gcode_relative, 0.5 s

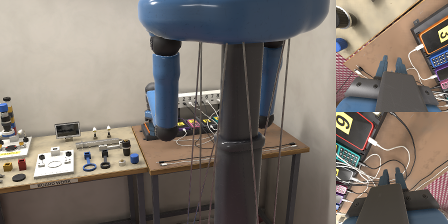R 420 -254 907, 0 0 -100, -71 -71 0, 21. L 420 206 906, 0 0 -100, 70 -71 0, 26. Base. Camera -1200 527 1608, 91 -22 -34, -24 -97 -3

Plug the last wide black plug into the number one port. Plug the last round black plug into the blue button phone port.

T1 G91 G1 X-15.1 Y-20.0 Z0.5 A0.0 B0.0 C-4.5 S25.8
T2 G91 G1 X-18.2 Y0.7 Z0.8 A0.0 B0.0 C5.2 S20.8
M100 (base) 0.1 0.1 0.0
